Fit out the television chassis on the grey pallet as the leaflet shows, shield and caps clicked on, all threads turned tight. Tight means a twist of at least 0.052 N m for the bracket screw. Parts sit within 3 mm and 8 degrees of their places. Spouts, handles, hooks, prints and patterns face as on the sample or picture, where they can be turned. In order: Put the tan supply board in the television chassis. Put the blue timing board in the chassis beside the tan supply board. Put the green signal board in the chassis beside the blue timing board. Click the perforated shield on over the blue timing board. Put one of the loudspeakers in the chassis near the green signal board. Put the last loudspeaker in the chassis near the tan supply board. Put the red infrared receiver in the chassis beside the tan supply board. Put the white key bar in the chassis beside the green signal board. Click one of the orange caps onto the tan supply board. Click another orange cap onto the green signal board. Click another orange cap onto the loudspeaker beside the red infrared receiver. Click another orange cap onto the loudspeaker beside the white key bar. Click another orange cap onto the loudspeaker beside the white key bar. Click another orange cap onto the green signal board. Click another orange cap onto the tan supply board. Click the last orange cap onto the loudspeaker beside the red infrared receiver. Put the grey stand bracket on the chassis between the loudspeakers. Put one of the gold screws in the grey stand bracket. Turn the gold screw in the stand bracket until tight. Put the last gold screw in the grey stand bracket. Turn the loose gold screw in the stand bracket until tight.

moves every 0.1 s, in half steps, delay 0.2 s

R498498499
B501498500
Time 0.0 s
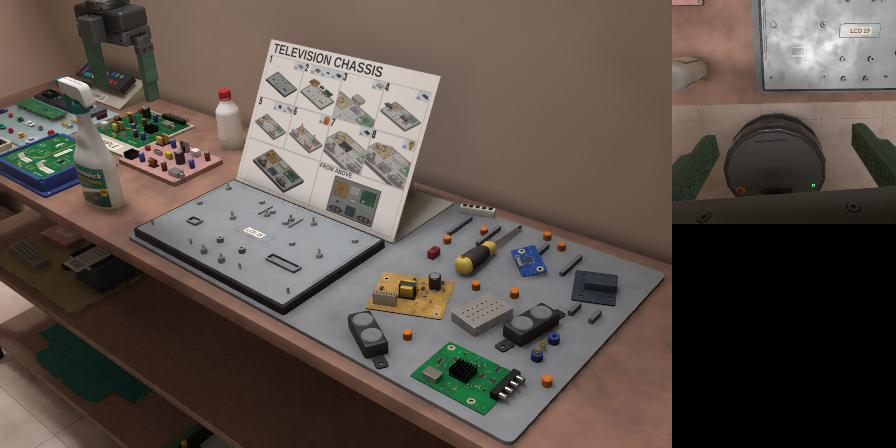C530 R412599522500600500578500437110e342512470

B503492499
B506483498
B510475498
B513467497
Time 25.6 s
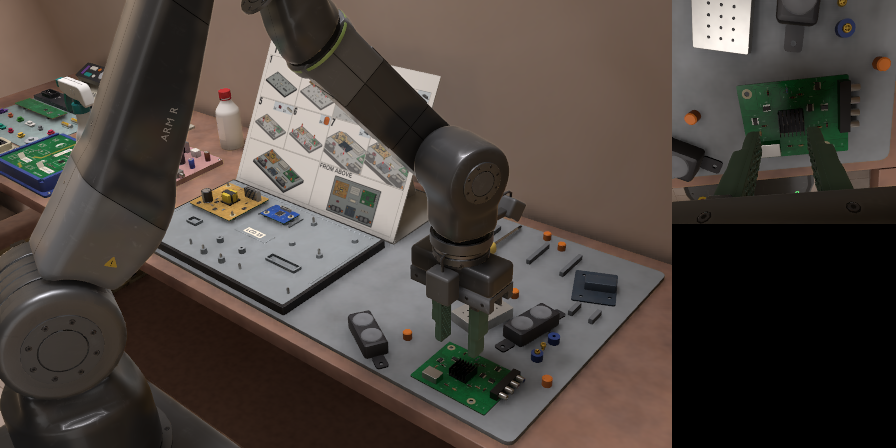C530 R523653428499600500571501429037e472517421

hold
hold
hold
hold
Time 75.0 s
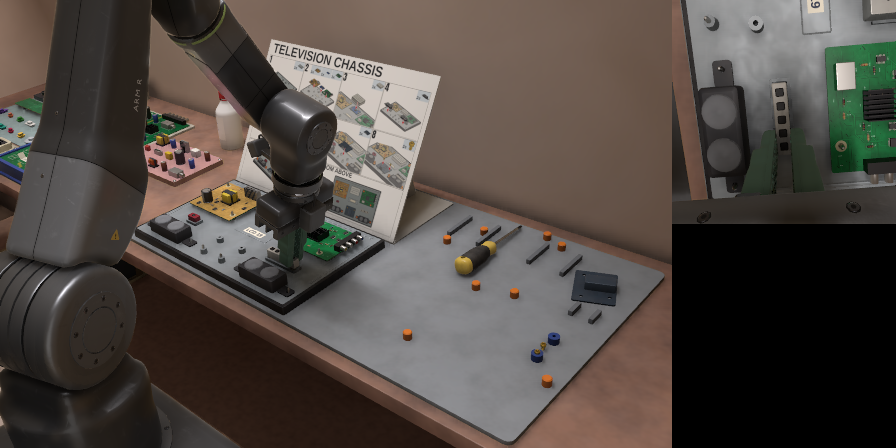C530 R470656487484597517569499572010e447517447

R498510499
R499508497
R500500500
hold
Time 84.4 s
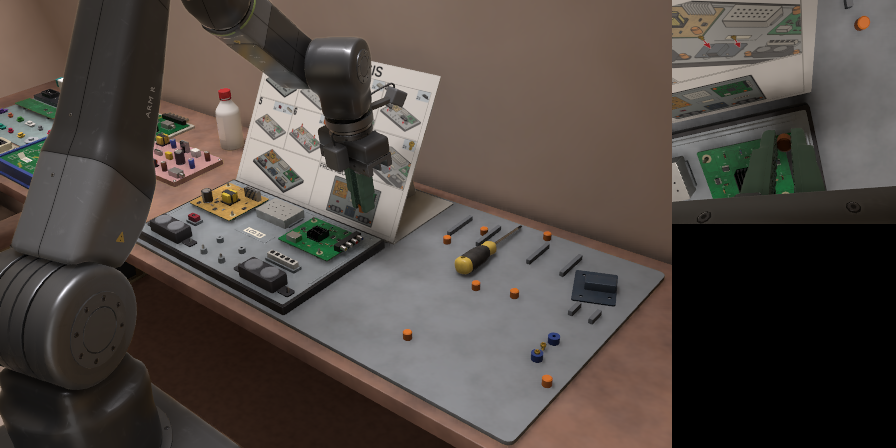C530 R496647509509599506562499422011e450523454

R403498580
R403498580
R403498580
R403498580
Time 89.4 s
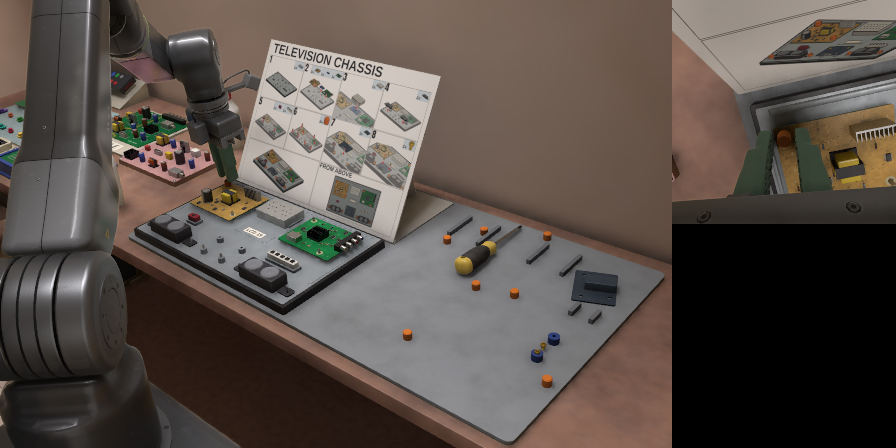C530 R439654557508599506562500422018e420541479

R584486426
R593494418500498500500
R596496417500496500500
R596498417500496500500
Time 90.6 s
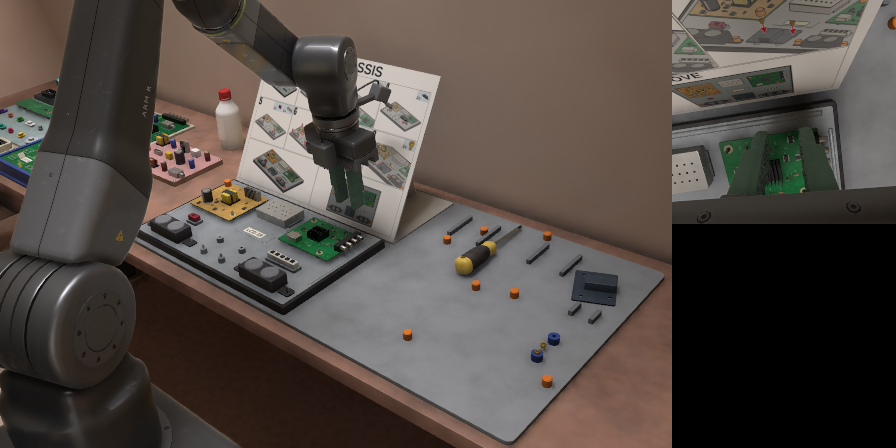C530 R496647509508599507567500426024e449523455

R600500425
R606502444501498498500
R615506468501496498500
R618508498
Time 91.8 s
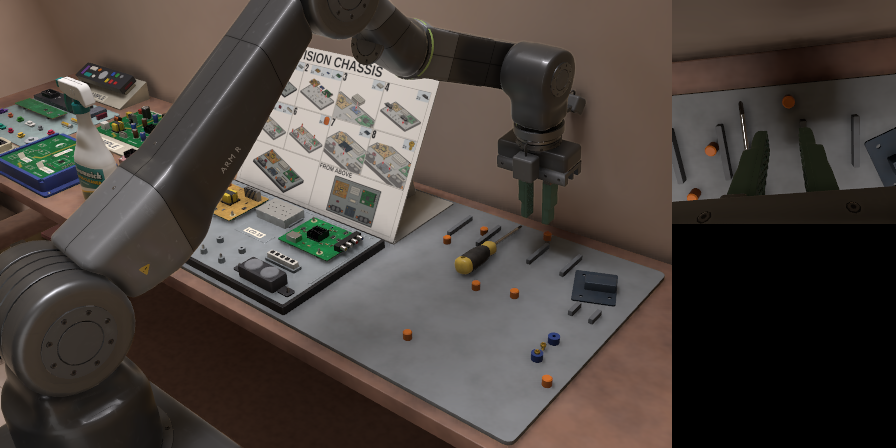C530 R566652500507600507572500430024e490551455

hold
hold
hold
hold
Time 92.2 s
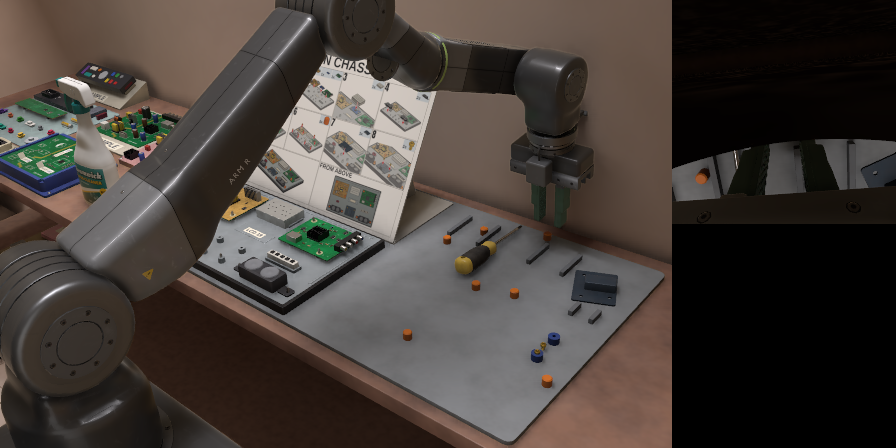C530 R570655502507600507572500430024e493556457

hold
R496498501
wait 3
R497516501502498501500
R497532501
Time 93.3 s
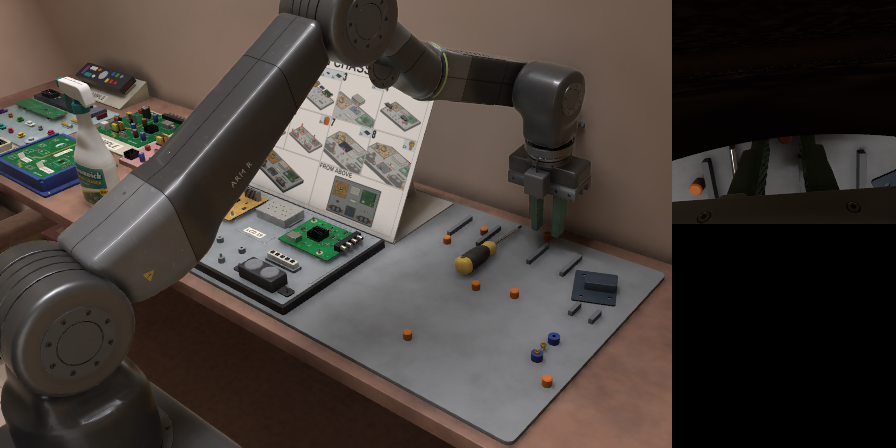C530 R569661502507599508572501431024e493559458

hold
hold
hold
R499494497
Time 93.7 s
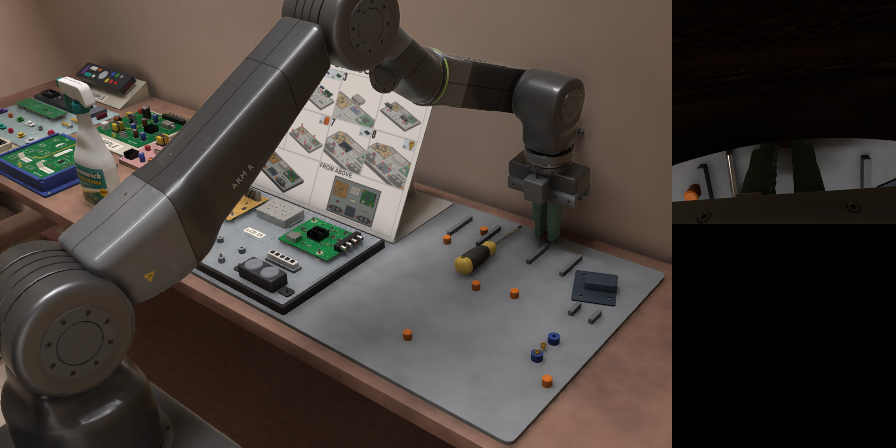C530 R569663502507599508572501431011e494560458

R498480499
R494464498
R473454487
R445450474
R415458463
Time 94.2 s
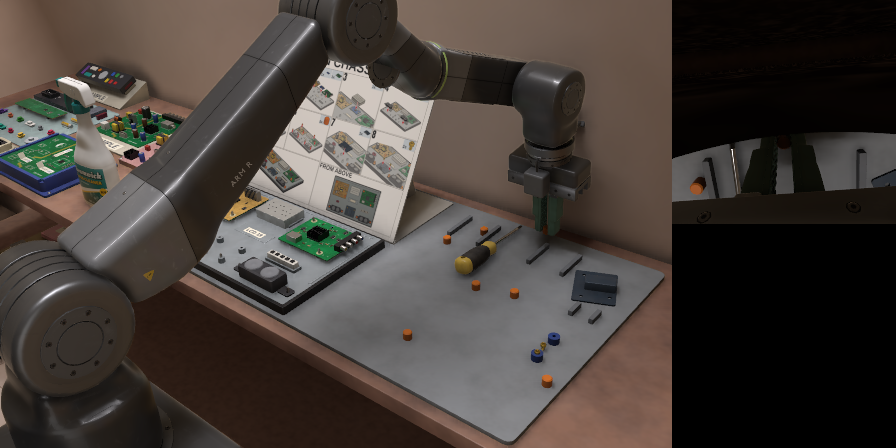C530 R569660502507599508572501431011e493557457

R395472454
R386480451498500499500
R380484453
R376486473
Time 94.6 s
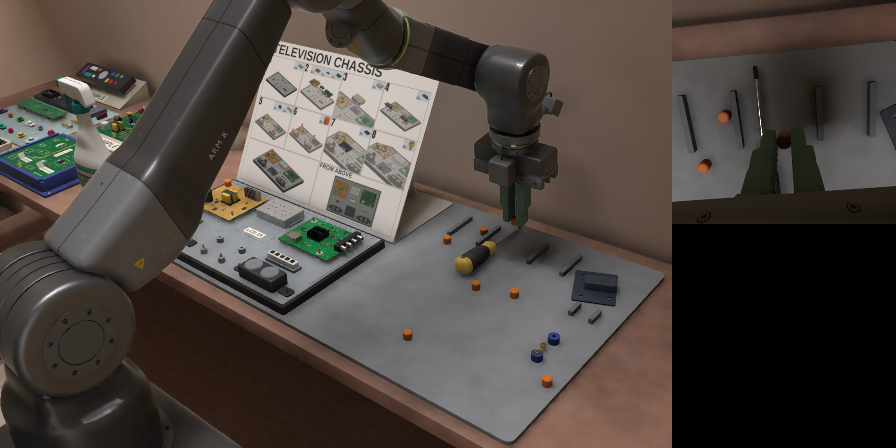C530 R552650494507599508572500431011e482539451

R375490496
R378494526
R386496550
R393498567
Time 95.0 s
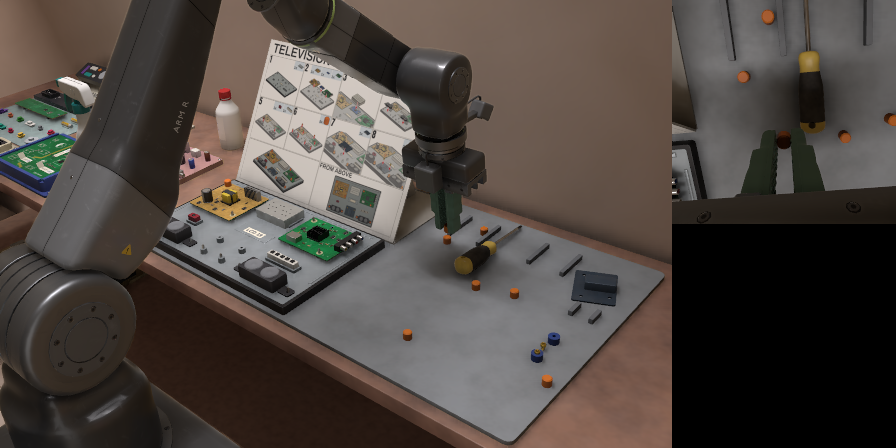C530 R525647489508599507572499431011e466525447

R395498572
R397498574
R399498573
R410502564
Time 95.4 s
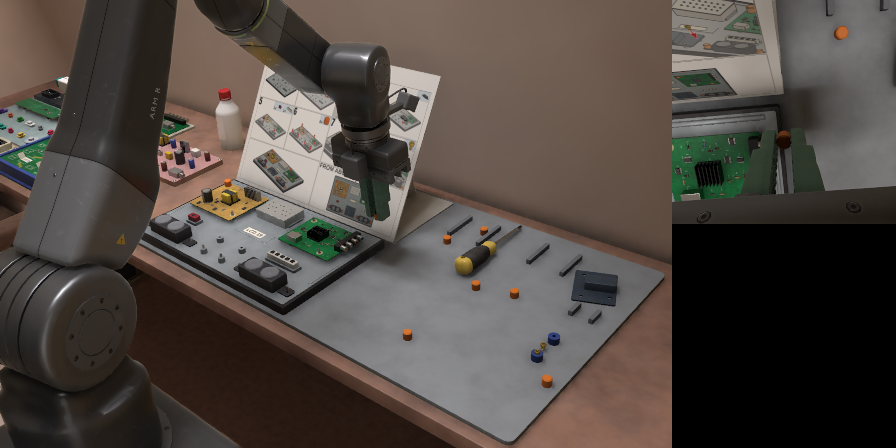C530 R504647500508599507572499431011e452522452

R427506552
R451512535
R474514517
R492508506
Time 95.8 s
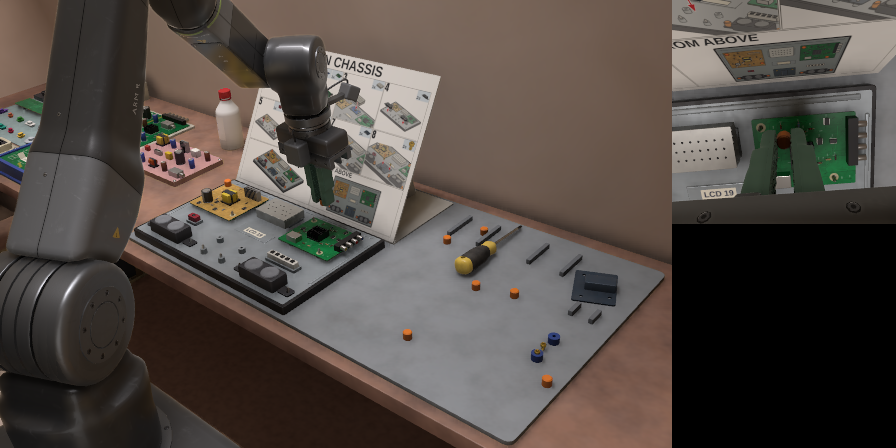C530 R481648517508599507572499431011e441523458

R498502499
hold
hold
hold
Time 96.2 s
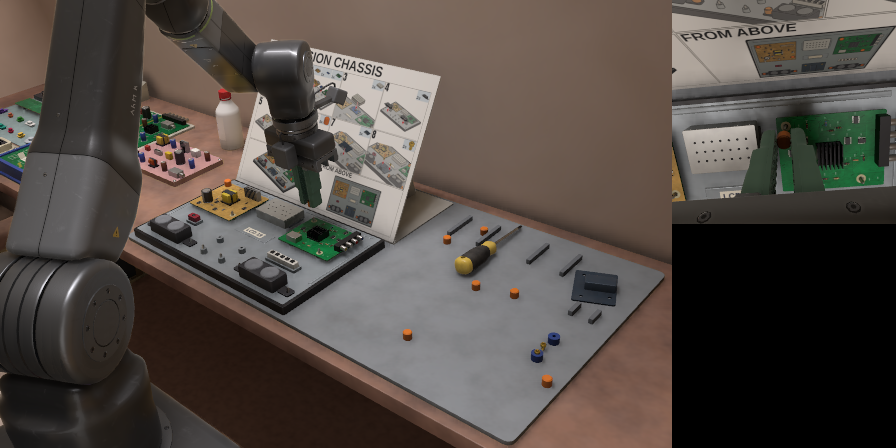C530 R478650519507599507572500431011e440525461

hold
hold
R501498496
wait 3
R501506498
R502516501
R500520500
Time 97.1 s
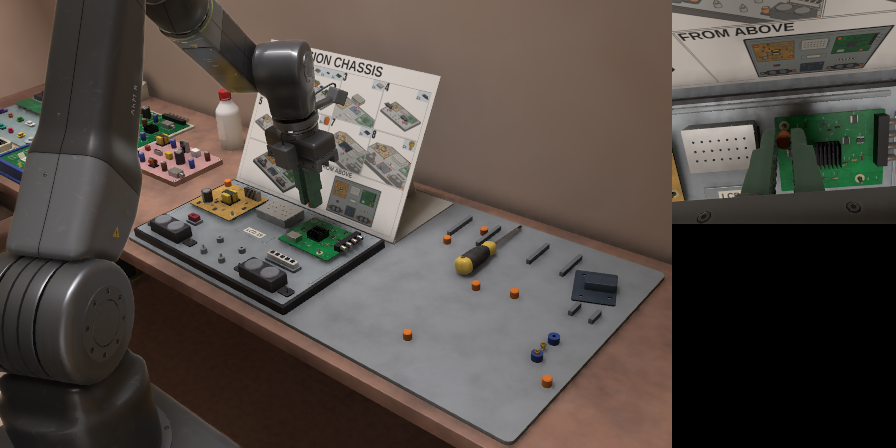C530 R478650519507599507572500431011e440525460

R501518498
R501512498
R501510498
R499510497
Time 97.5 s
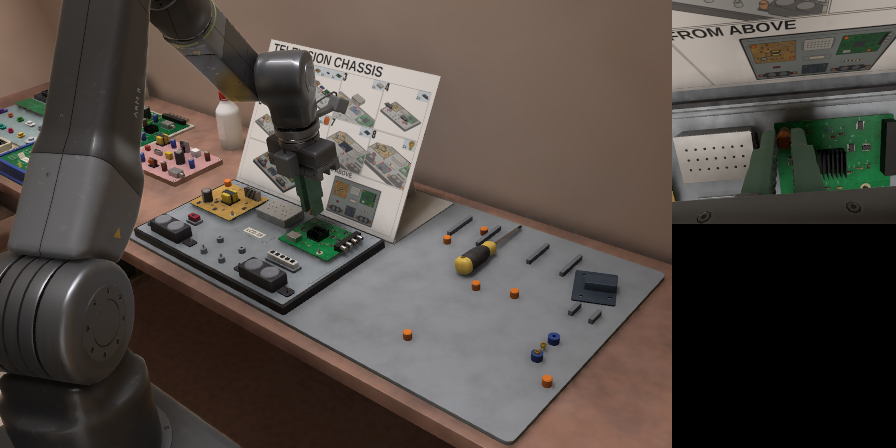C530 R478654519507599507572500431011e441527463

R499512497
R501518498
R501520498
R501526498
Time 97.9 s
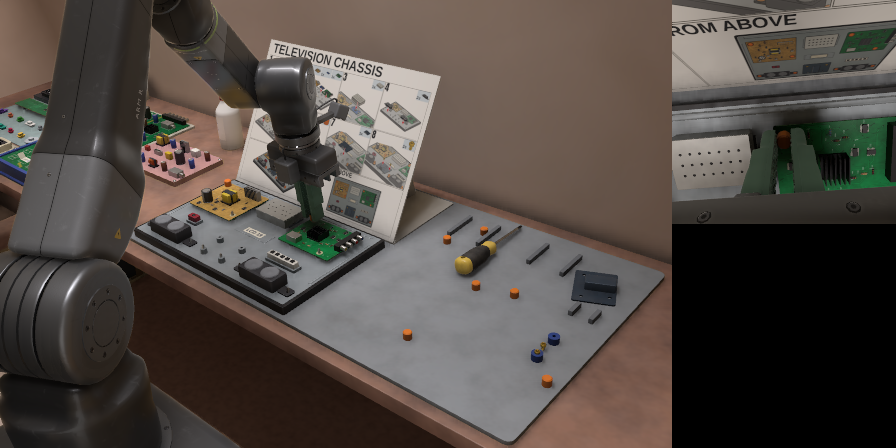C530 R478657519507599507572500431011e441528464

R501532498
R501534498
R501536498
hold
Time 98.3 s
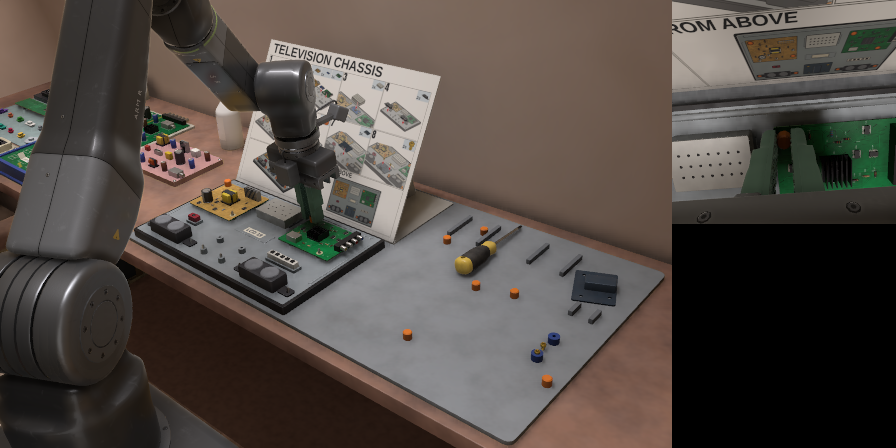C530 R478657519508599508572500431011e442528465

hold
R501518498
R501502498497500501510
R501498498499500502508
hold
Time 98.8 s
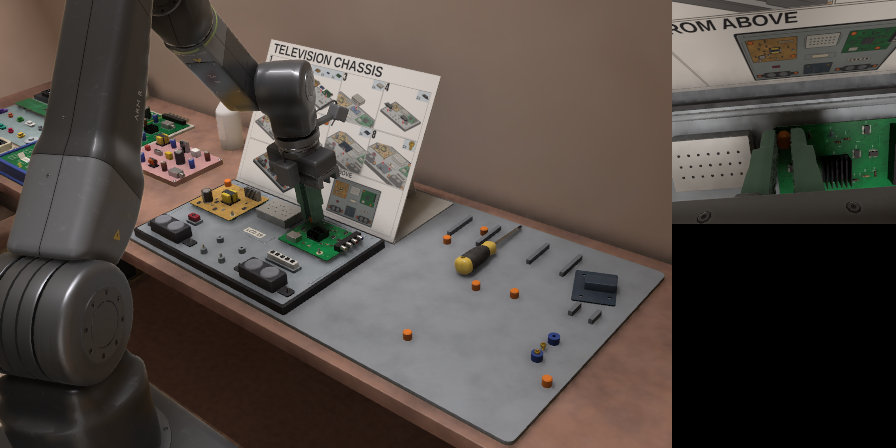C530 R478657519507599508572500431011e442528465

hold
hold
hold
R501496498
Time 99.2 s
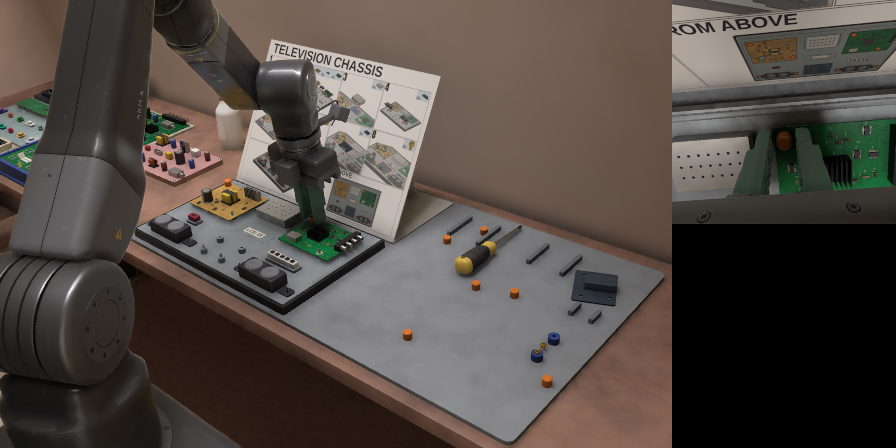C530 R478657519507599508572500431019e442528464

R501482498
R504466495
R520458483501498498500
R541458469501492498505
R568470450503478499500
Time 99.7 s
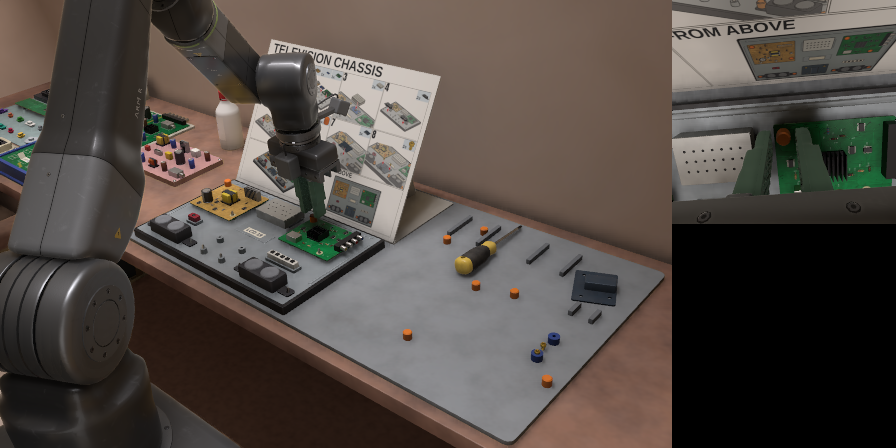C530 R478655519507599508572500431019e441526462

R587484438503468497500
R598494430503462497500
R598498430505458497500
R599500433505456497500
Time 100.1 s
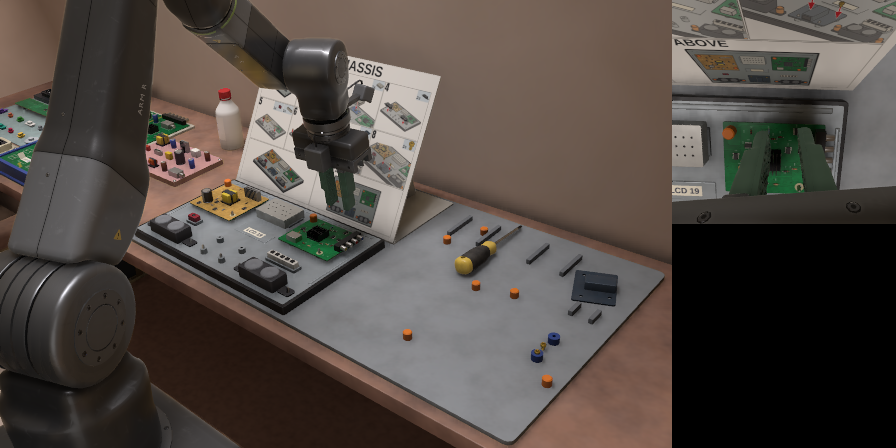C530 R492647509507599510582500443024e448522454

R599502441505456497500
R592508468505456497500
R581514503505456497500
R562520537505464497500
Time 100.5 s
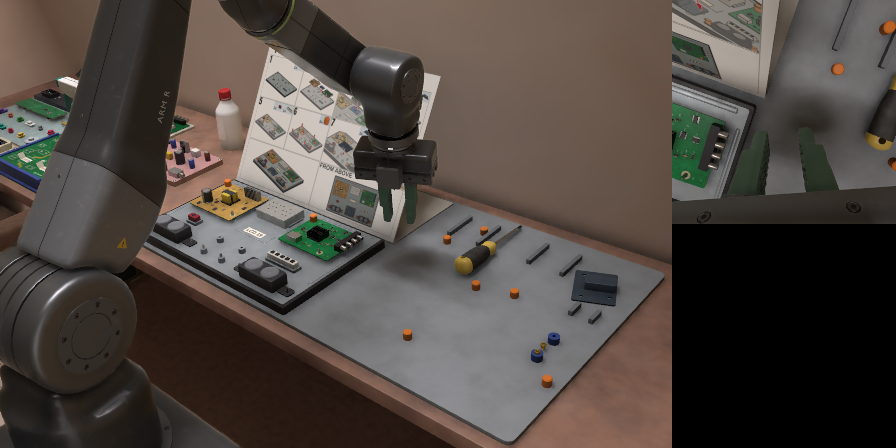C530 R514647495504599516596501472024e461522447

R542524553504472499500
R524526543503484499500
R512524523
R504512508
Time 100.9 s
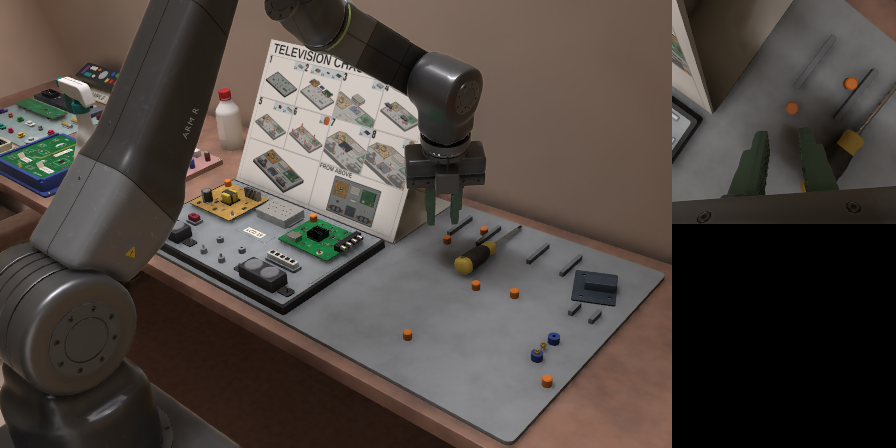C530 R529652501500598520600501500024e472531451

R500504500500500500500
hold
hold
R498498499
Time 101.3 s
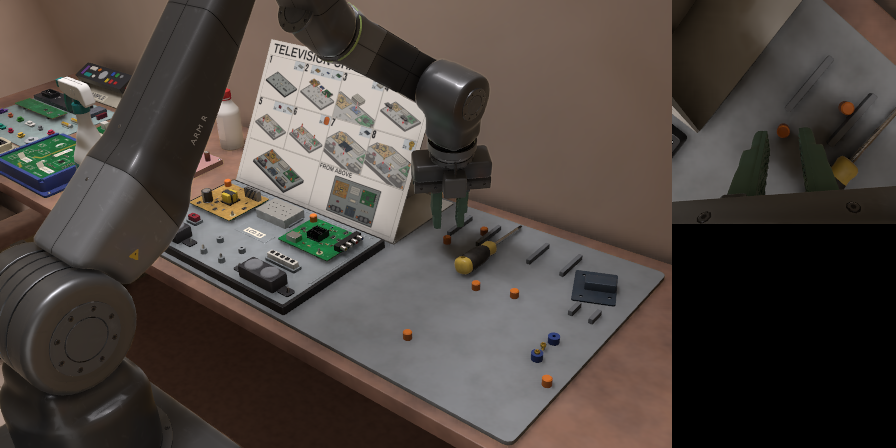C530 R531655504499598520600500502024e474535454

hold
hold
R497498501
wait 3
R499516497
R499532497
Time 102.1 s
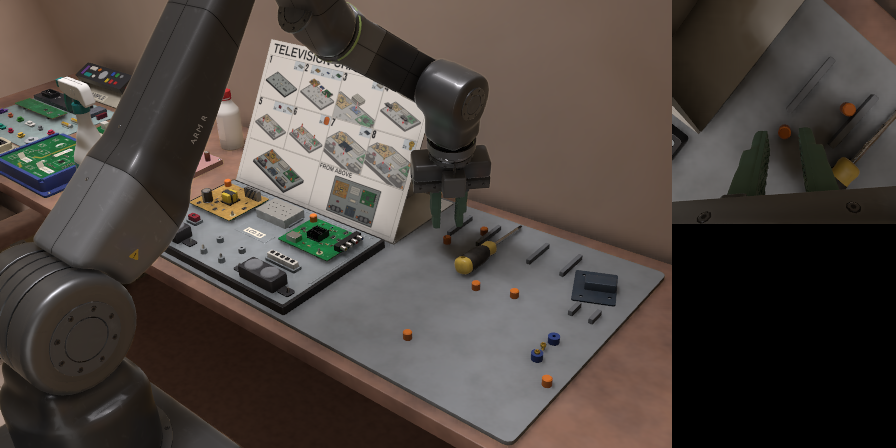C530 R530655504499598521600500502024e474535454

R498534499
R498524499
R499512497
hold
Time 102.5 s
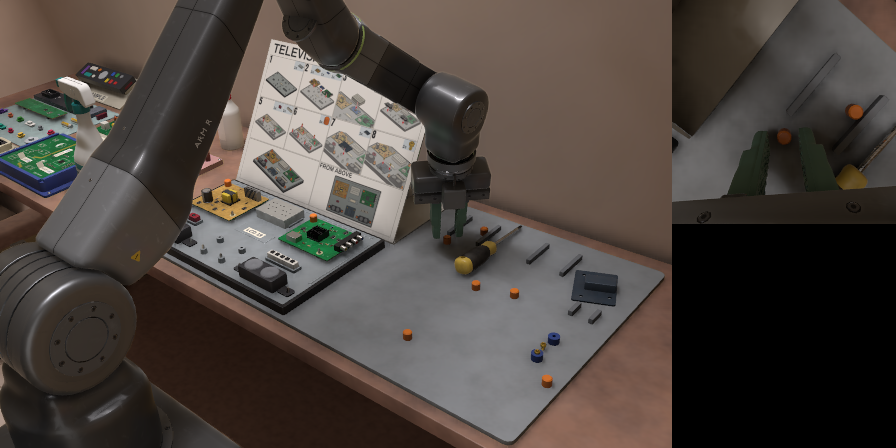C530 R530661504499598521600500502024e476538456

hold
R498498499500500500476
hold
hold
hold
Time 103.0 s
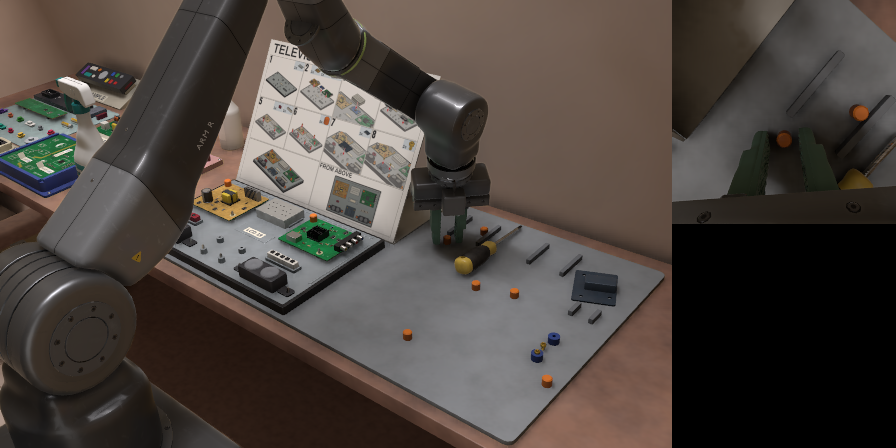C530 R530662504499598520600500502024e476539456

hold
hold
R498480499
R496458494
R484444472500496500500
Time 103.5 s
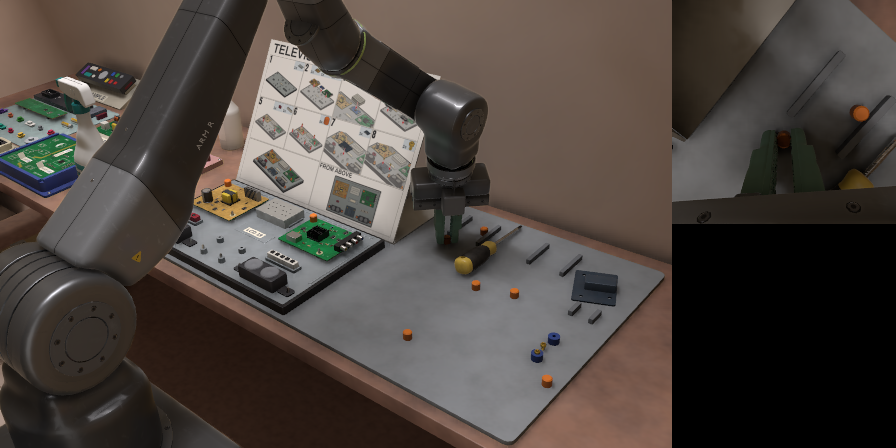C530 R530662504499598520600500502011e476539456

R466442449500490500500
R437454442500482500500
R409474450500476500500
R385488478500472500500
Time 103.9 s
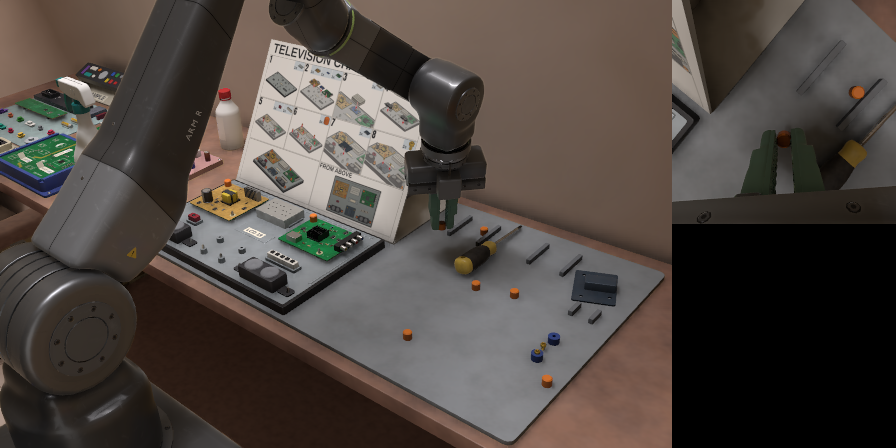C530 R527652499499598521600500506011e471530449

R370494507500472500500
R365496522499470502500
R368498527499470502500
R367500529500472500500
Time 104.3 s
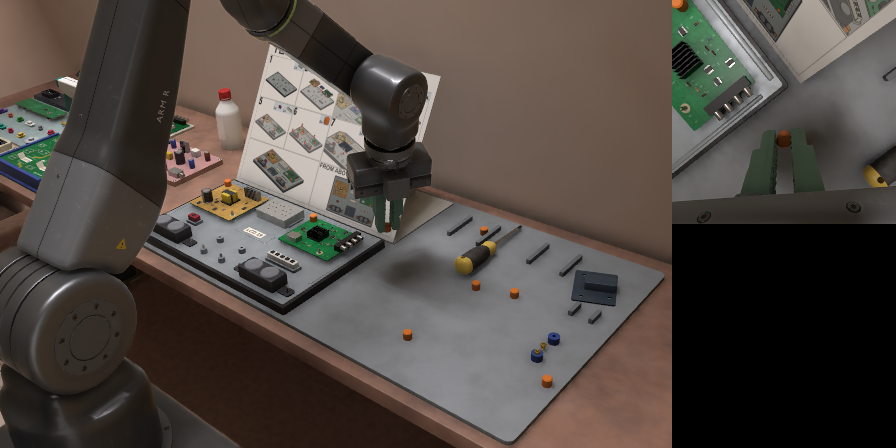C530 R503648493495598520597499525011e458520444

R366498531500472500500
R366498531499470502500
R367498529501470503500
R367500529501472503500
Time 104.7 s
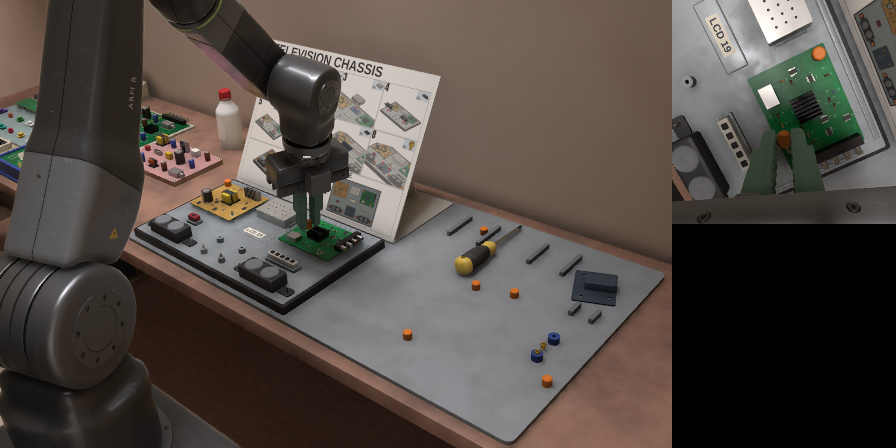C530 R473648500491598518589499546011e443516446

R371500530500472500500
R382502527500474500500
R401504521501480503500
R434510515501488503500
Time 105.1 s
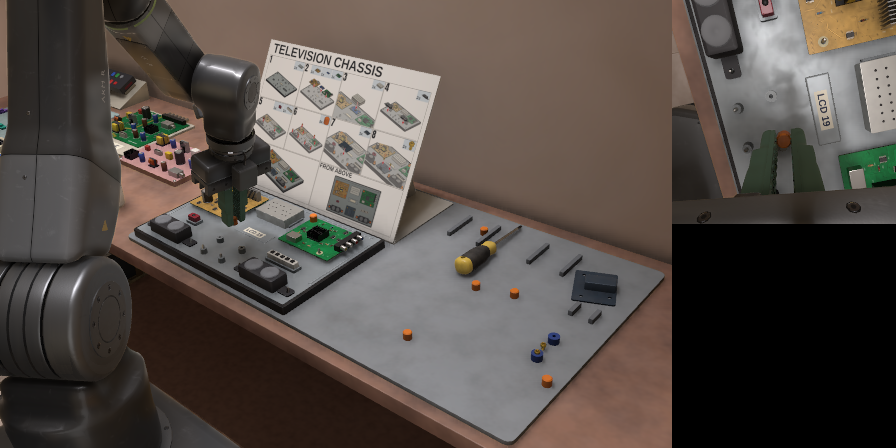C530 R444648507488598515576500565011e428515448

R466516508
R486510504
hold
hold
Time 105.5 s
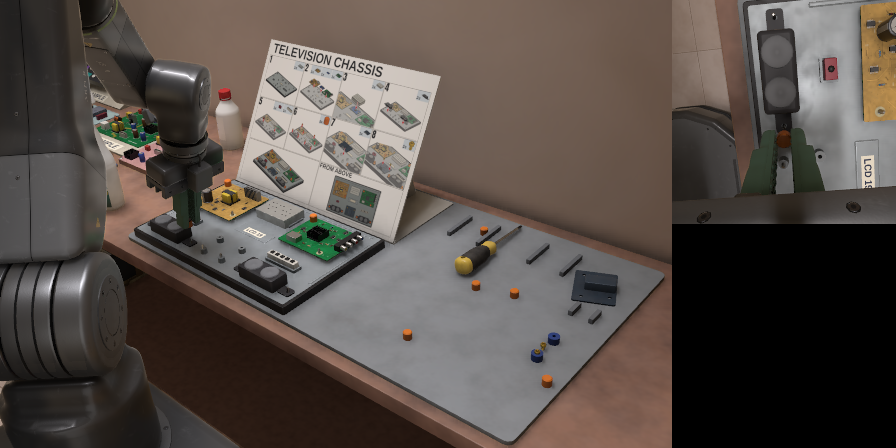C530 R429651510485598514569500572011e421516451

hold
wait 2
R503500497
hold
hold
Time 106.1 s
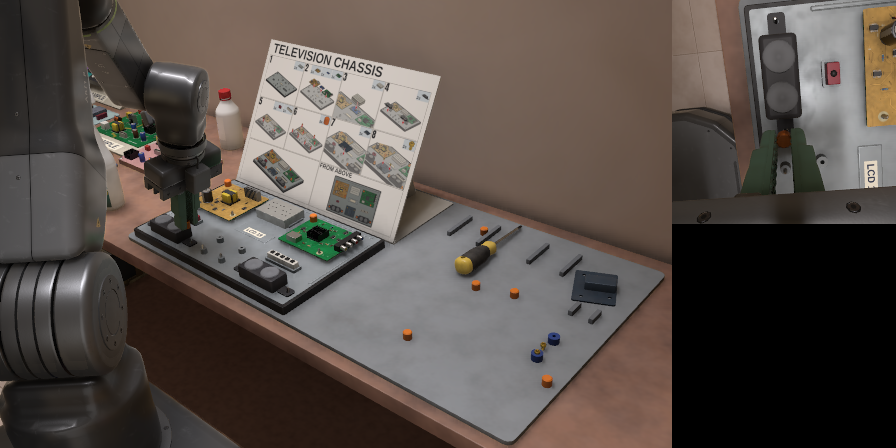C530 R428651510485598514569500572011e421516452

hold
R503506499
R503514499
R503518499
R501518498
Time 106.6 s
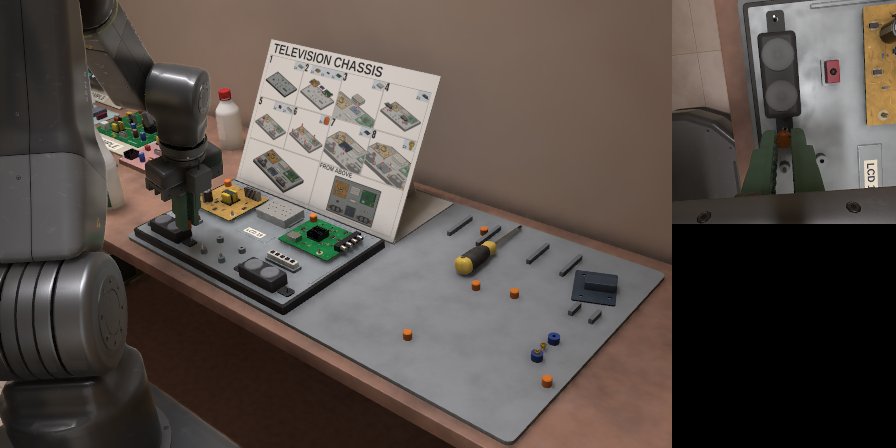C530 R428652510485598514569500572011e421517452

R501514498
R501512498
R501512498
R501512498
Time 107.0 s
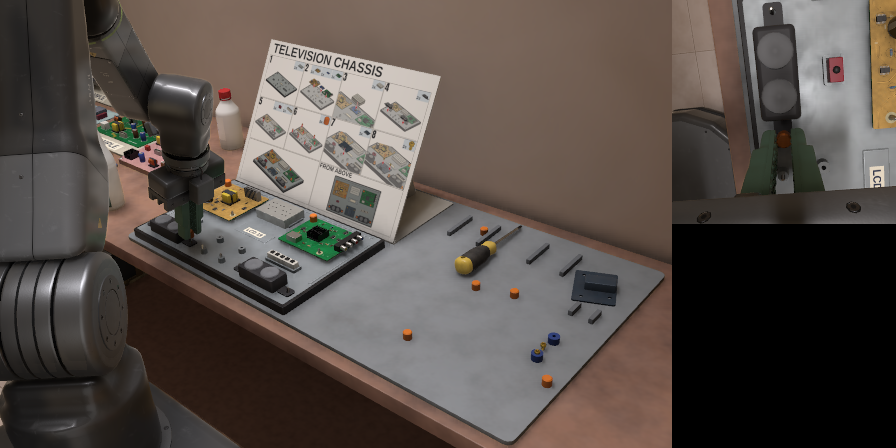C530 R429656510485598514569500572011e421519456

R501514498
R501518498
R503522499
R503528499
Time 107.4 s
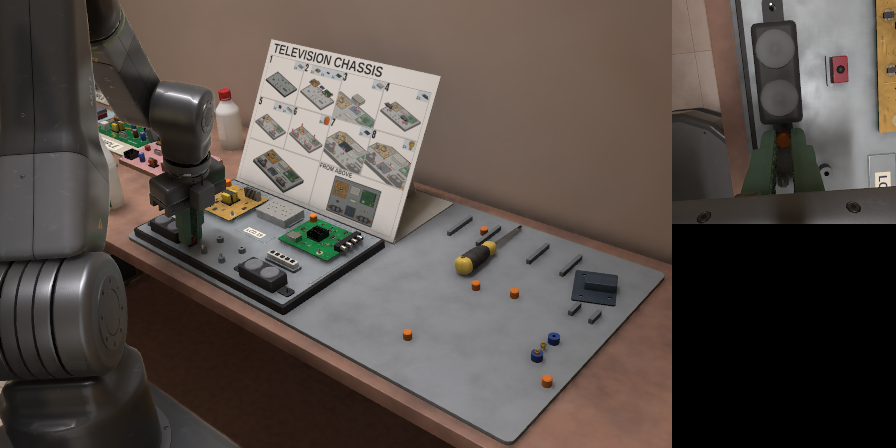C530 R428658510485598515569500572011e421520457

R503530499
R503532499
hold
hold
